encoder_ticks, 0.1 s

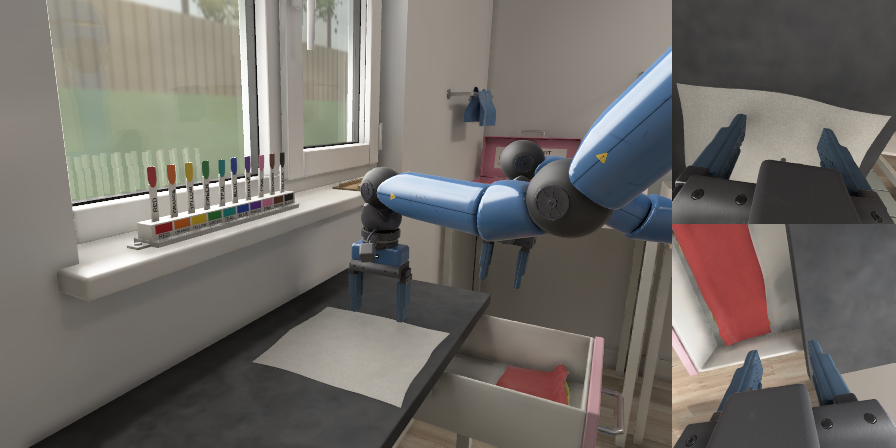R joints -15 -3 117 -1 -110 -75, 412 -132 860, 8 0 -100, 100 -1 8, 53. L joints -20 33 59 0 -92 -70, 594 30 815, 0 0 -100, -100 0 0, 82. Torso joints 686. Base. Camera 260 771 1163, 49 -84 -23, -87 -50 0
1878,2016,3382,2034,800,1195,53,1822,2422,2720,2046,1003,1251,82,686,0,0,2048

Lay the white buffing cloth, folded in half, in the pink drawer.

1862,2091,3293,2036,801,1205,53,1857,2403,2769,2050,968,1215,70,686,0,0,2048
